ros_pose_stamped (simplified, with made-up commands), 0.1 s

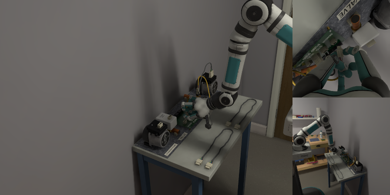R 643 59 72, 80 7 -59, 60 -9 80, 39, tips 0 28 100, 13 1 143, 16 22 108, -16 22 108, -14 -7 144. Base. Camera -16 1241 1010, 52 -68 -52, -82 -56 -9
pose: {position: {x: 0.6431, y: 0.0592, z: 0.0721}, orientation: {x: 0.648, y: 0.613, z: 0.353, w: 0.281}}
gripper: {position: 0.0391}
thumb: {thumb_x: 0.0000, thumb_y: 0.0282, thumb_z: 0.0999}
index: {index_x: 0.0127, index_y: 0.0006, index_z: 0.1434}
middle: {middle_x: 0.0160, middle_y: 0.0220, middle_z: 0.1082}
ring: {ring_x: -0.0160, ring_y: 0.0222, ring_z: 0.1081}
little: {little_x: -0.0136, little_y: -0.0075, little_z: 0.1444}
base: {forward: 0.0000, left: 0.0000, turn_left: 0.000}

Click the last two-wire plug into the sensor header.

pose: {position: {x: 0.6536, y: 0.0588, z: 0.0630}, orientation: {x: 0.647, y: 0.613, z: 0.355, w: 0.282}}
gripper: {position: 0.0388}
thumb: {thumb_x: 0.0000, thumb_y: 0.0279, thumb_z: 0.0999}
index: {index_x: -0.0005, index_y: -0.0014, index_z: 0.1363}
middle: {middle_x: 0.0161, middle_y: 0.0218, middle_z: 0.1088}
ring: {ring_x: -0.0160, ring_y: 0.0219, ring_z: 0.1089}
little: {little_x: -0.0005, little_y: -0.0020, little_z: 0.1364}
base: {forward: -0.0001, left: 0.0002, turn_left: 0.000}
